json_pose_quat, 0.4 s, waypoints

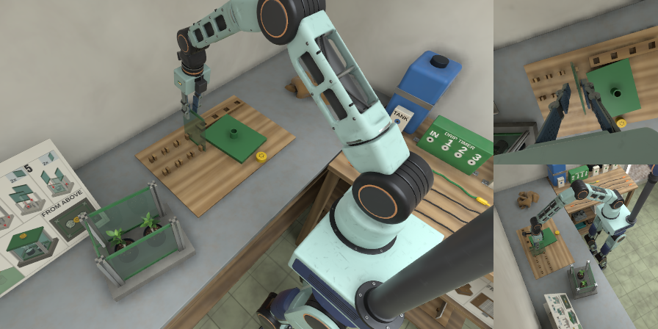R 674 -34 176, 16 0 -99, -1 -100 0, 28. Base. Camera 35 426 869, 39 -48 -78, -73 -69 6
{"arm": {"position": [0.674, -0.034, 0.176], "rotation": [0.001, -0.997, 0.005, -0.083], "gripper": 0.028}, "base": [0.000, 0.000, 0.000]}

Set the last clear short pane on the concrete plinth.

{"arm": {"position": [0.674, -0.034, 0.165], "rotation": [0.001, -0.996, 0.005, -0.084]}}
